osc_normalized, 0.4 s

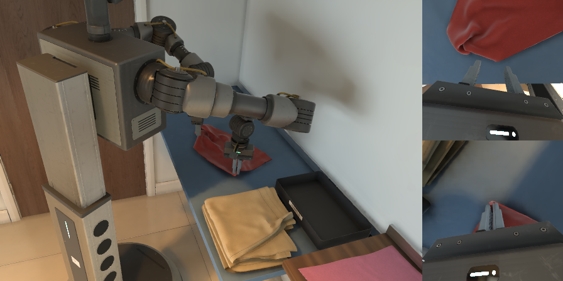R 396 -298 49, 0 0 -100, -51 86 0, 4. L 457 -59 122, 24 12 -96, -83 -49 -26, 51. Base. Camera -568 -841 924, 68 48 -56, 60 -80 5

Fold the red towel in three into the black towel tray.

[0.115, 0.168, 0.004, 0.002, 0.003, 0.103, 1.00, -0.001, -0.017, -0.001, 0.001, 0.001, -0.013, 0.07, -0.001, 0.000, -0.114]
